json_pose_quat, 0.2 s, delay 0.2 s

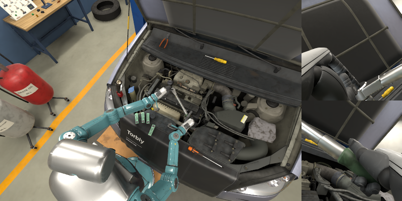R 673 -209 944, 74 3 -67, 61 -45 65, 0, tips 67 98 75, 21 35 72, 5 33 62. L 750 27 1058, 86 -34 -39, -35 18 -92, 0, tips 21 -44 80, 17 -48 125, 6 -43 75. Base. Camera 200 -247 2006, 35 33 -88, 59 -81 -7
{"right": {"position": [0.673, -0.209, 0.944], "rotation": [0.201, 0.777, 0.482, 0.351], "gripper": 0.000, "thumb": [0.067, 0.098, 0.075], "index": [0.021, 0.035, 0.072], "middle": [0.005, 0.033, 0.062]}, "left": {"position": [0.750, 0.027, 1.058], "rotation": [0.319, -0.456, 0.699, -0.449], "gripper": 0.000, "thumb": [0.021, -0.044, 0.080], "index": [0.017, -0.048, 0.125], "middle": [0.006, -0.043, 0.075]}, "base": [0.000, 0.000, 0.000]}

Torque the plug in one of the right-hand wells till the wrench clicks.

{"right": {"position": [0.697, -0.222, 0.964], "rotation": [0.238, 0.732, 0.545, 0.333], "thumb": [0.064, 0.096, 0.080], "index": [0.022, 0.035, 0.063], "middle": [0.005, 0.039, 0.055]}, "left": {"position": [0.751, 0.030, 1.050], "rotation": [0.317, -0.459, 0.702, -0.443], "thumb": [0.021, -0.045, 0.081], "index": [0.017, -0.047, 0.124], "middle": [0.006, -0.043, 0.074]}}
